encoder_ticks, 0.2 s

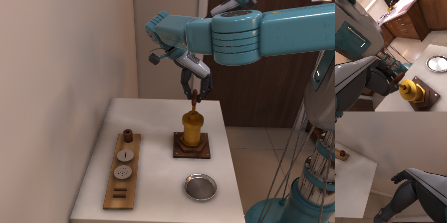R joints 76 27 -75 115 41 -97 79, 468 -67 290, 0 0 -100, 100 0 0, 96, tips 15 -13 123, 21 106 124, 4 106 125. L joints 84 28 -96 64 116 -100 -129, 444 202 201, 0 -2 -100, 97 26 -1, 11, tips 15 -33 124, 25 -59 126, 7 -58 125. Torso joints 409. Base. Camera 208 888 657, 35 -74 -58, -90 -44 1
2911,2353,1191,3359,2517,944,2943,96,15,-13,123,21,106,124,4,106,125,3000,2370,961,2781,3372,906,576,11,15,-33,124,25,-59,126,7,-58,125,409,0,0,2048

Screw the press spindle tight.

2911,2353,1192,3360,2517,944,2943,96,15,-12,123,21,106,124,4,106,125,3007,2378,969,2790,3380,908,610,12,15,-32,124,25,-60,126,7,-59,125,409,0,0,2048
